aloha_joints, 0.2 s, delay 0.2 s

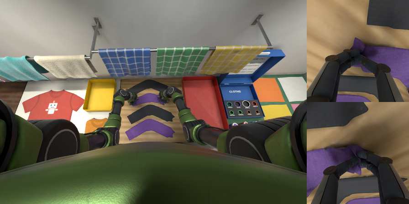R joints -10 8 58 44 -49 101, 491 -87 14, 0 0 -100, -42 -91 0, 0, tips 0 -5 141, 12 7 143, -12 8 143. L joints 2 3 64 44 -55 96, 474 171 14, 0 0 -100, 50 -86 0, 0, tips 0 1 140, 12 -4 143, -12 -3 143. Torso joints 816. Base. Head 0 69. Camera 87 0 1016, 36 0 -93, 0 -100 0
[0.034, 0.052, 1.118, 0.772, -0.954, 1.673, 0.00, 0.000, 0.001, 0.140, 0.012, -0.004, 0.143, -0.012, -0.003, 0.143, -0.180, 0.143, 1.005, 0.765, -0.861, 1.756, 0.00, 0.000, -0.005, 0.141, 0.012, 0.007, 0.143, -0.012, 0.008, 0.143, 0.816, 0.000, 0.000, 0.000, 0.001, 1.199]

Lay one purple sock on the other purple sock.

[0.035, 0.007, 1.260, 0.729, -1.026, 1.750, 0.00, 0.000, -0.015, 0.130, 0.012, 0.011, 0.135, -0.012, 0.010, 0.136, -0.180, 0.091, 1.162, 0.710, -0.939, 1.845, 0.00, 0.000, 0.012, 0.130, 0.012, -0.008, 0.136, -0.012, -0.007, 0.137, 0.816, 0.000, 0.000, 0.000, 0.002, 1.197]
